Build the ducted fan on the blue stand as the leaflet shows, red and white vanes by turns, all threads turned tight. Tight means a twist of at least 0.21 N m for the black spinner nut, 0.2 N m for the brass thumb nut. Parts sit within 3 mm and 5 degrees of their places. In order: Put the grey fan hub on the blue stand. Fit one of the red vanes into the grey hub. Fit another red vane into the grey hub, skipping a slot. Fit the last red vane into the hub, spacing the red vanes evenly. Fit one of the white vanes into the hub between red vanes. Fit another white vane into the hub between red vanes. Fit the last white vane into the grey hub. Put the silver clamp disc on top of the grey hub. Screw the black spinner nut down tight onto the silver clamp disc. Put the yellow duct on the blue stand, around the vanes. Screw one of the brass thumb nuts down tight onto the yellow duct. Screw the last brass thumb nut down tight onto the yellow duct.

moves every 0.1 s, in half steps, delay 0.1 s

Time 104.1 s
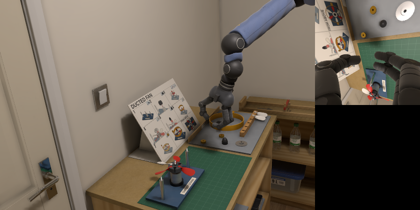C521 R550640556469593522570537439032t500472659i515526660m485527660e653515600

R596504584560458454500e442486490
R597504582556458453500e443490488
R598504585554456452500e444494487
R598506585551456450500e441480483
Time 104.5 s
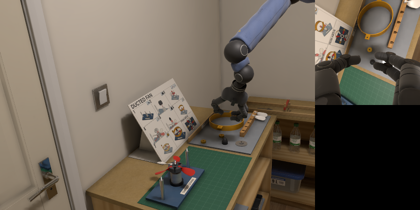C521 R571642575485584552594528481032t500472659i515526660m485527660e645512598

R597504586546454447500e441466483
R585500576528456449500e477448492
R573504563511464452500e540466510
R564498556502468456500
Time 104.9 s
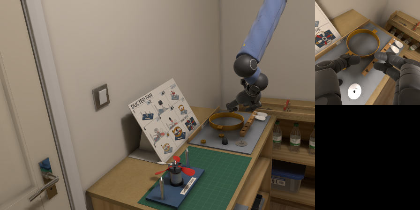C521 R592643594492571570597489522032t500472659i515526660m485527660e641503597

R557500550495470461500
R549498544488472467500
R542496536484472474500e660502518
R540496532483472476500e657512510
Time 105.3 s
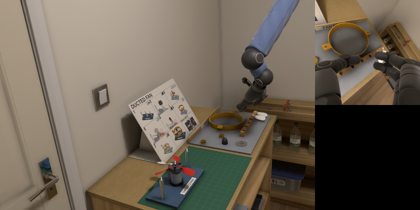C521 R604644605496576565584466544032t500472659i515526660m485527660e669501601

R540498532483474476500e641520501
R538502535481472476500e639522493
R541510537478468482500
R543516538475466483500e646544479
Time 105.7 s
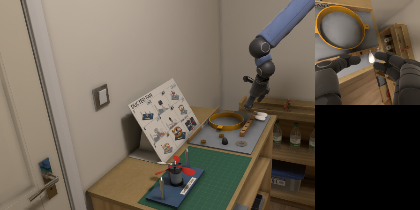C521 R612645612498584554566461564032t500472659i515526660m485527660e698505600

R546518537474466484500e628548474
R542530536475466487500e594540479
R535562532474470489500e544522489
R524580524480476492500e499514502
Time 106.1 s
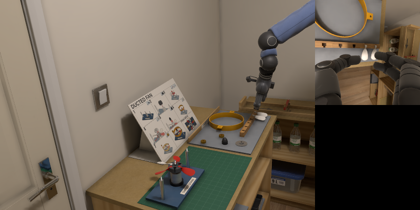C521 R621652620497593537544468584032t500472659i515526660m485527660e716512596

R514574512487484495500e481508506
R506548501e486512502
R503514495e496508500
R503500495e498504499
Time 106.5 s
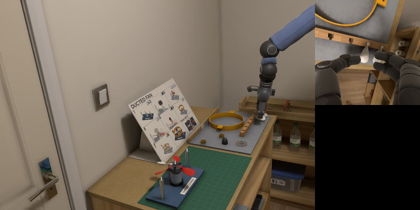C521 R623665623497596529535474590032t500472659i515526660m485527660e713514597

Re496502500
hold
hold
hold
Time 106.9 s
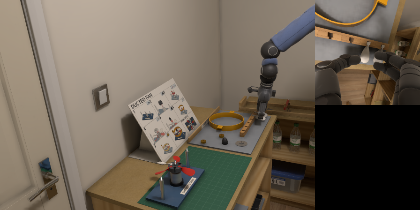C521 R624665623496596529536474590032t500472659i515526660m485527660e713514597

hold
hold
hold
R502512496e490506502
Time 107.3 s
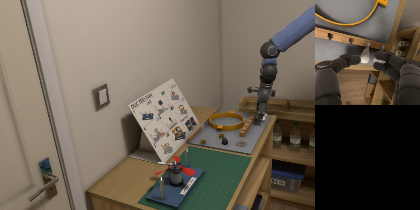C521 R623665623496596529536474590032t500472659i515526660m485527660e713514597

R502526496e487512504
R504530497e481516502
R501524498500500500500e485512503
R501516498e487508502
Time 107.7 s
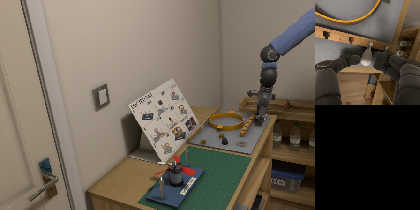C521 R624671623497596529536474590032t500472659i515526660m485527660e710516598

R503510499e493508501
R503504499t500502499i500498499m500498499e498510499
R503500499t500503500i500497500m500497500e499512497
R503494499509500496500t500501500i500499500m500499500e488512501
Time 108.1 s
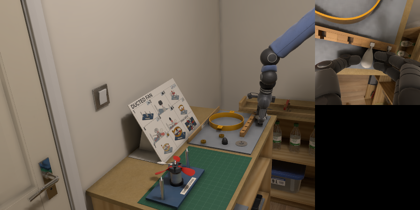C521 R624673623497596529536474590031t500472658i515525660m485526660e710517598

R502490496515502492500t500502499i500498499m500498499
R499488493519502490500t500506500i500493500m500493500
R497490494519502490500t500499500i500500501m500500501
R498492495t500501500i500499500m500499500
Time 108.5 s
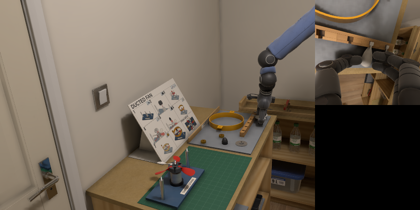C521 R624672623503592540535461585022t500477658i515521660m485521660e704519599

Rt500502500i500497500m500497500
Rt500504500i500495500m500495500
Rt500504500m500495500
R499496497t500499500i500500501m500495500
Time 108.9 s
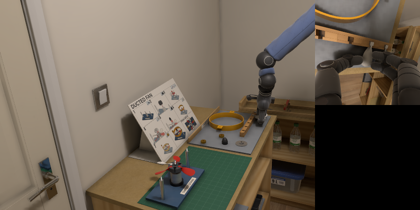C521 R624671623504591541535460585019t500478659i515519660m485519660e703519599

Rt500501499i500499499m500500499
Rt500502498i500498498m500500499
Rm500501499
Rt500504499i500497499m500499499
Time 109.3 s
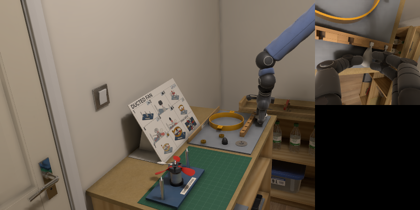C521 R624671623504591541534460585017t500478658i515519659m485517659e703519599

R502492496
R502486496m500497499
R502480496t500504498i500496499
R502474496t500505498i500495499m500496499
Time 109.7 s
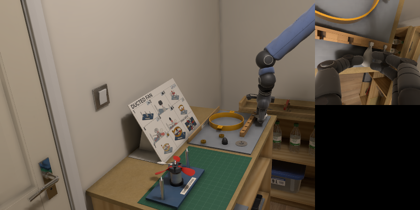C521 R624669623504591541534460585017t500479658i515518660m485517660e704519599

R501468498
R501472498
hold
hold
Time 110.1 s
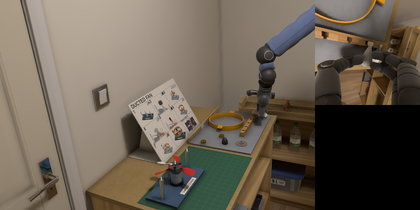C521 R624665623504591541535460585016t500479659i515518660m485517660e707518599

hold
hold
R502478496
R500458496
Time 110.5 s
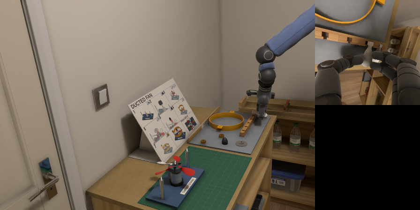C521 R624664623504591541534460585016t500479659i515518660m485517660e707518598

R495426488501498498500
R484404478501494498500
R461406453501488498500
R438426428502484496500
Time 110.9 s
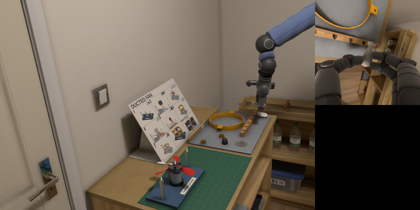C521 R620647618502591542530460586016t500479659i515518660m485517660e712515597

R419456408502480496500
R412480400500480496500
R414492397500480496500e384492519
R414492397502480496500e375492514
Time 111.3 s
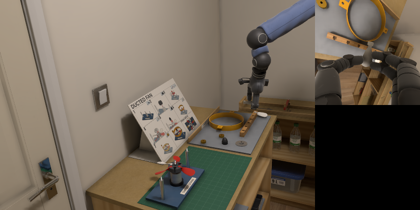C521 R602641599498590543516458589016t500479659i515518660m485517660e692514601

R414490397502480496500e372496508
R417490396501480498500e372498499
R417492399501480498500
R417492400501480498500
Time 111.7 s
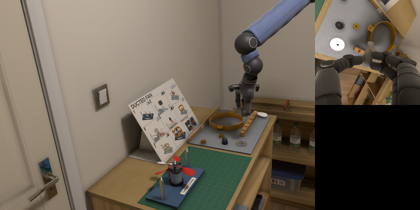C521 R586641580494590543504457590016t500479659i515518660m485517660e670513602

R415488399499480497500
R414492397502480496500e366498471
R414492397502480496500e364496463
R414492397501480498500e374500457
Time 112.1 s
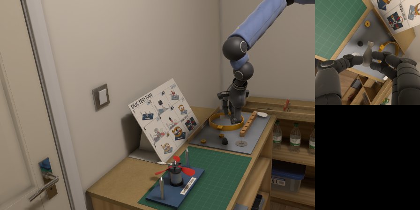C521 R565639557489590543488456589016t500479659i515518660m485517660e632512595

R417494399501480498500e384506454
R417488399501480498500e388502451
R415488399501480498500
R416492398503480499500
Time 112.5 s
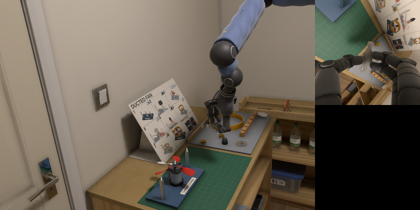C521 R546637535484590541474456586016t500479659i515518660m485517660e606512583

R417492399502480501500e404504437
R417492399502478501500e410500435
R421498405501480498500e419504435
R425506409501482498500e416486427
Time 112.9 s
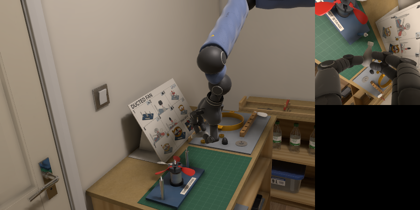C521 R531637517479589540463454581016t500479659i515518660m485517660e589512571

R436528424500486500500e414462417
R453560439502488501500e418460410
R474566464e446486436
R491550486e481510476
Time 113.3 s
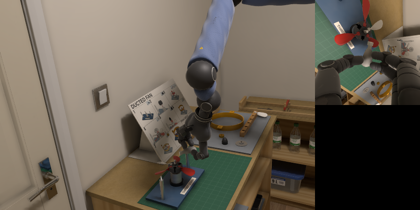C521 R517648502476588540455453576016t500479659i515518660m485517660e567506549

R500526500
hold
hold
Rt500506497i500495498
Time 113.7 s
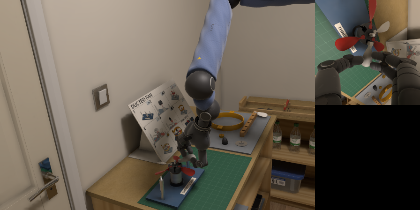C521 R517651503476589539455454576016t500479659i515518660m485517660e566508549

R500496496
hold
hold
hold
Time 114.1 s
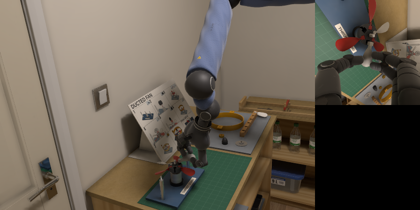C521 R517651502475589539455454576016t500479659i515518660m485517660e566508549

hold
hold
hold
R501500494
R499502493500502500500
